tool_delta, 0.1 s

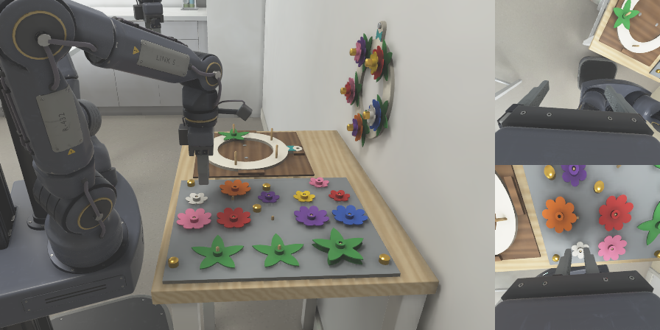R -88 405 723, 0 100 0, 6 0 -100, 23. L -263 221 1136, 0 100 0, 37 0 -93, 110. Base. Camera 473, 1 47 89, 100 -1 0

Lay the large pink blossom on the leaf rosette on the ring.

R489551505499500500500 L500500500
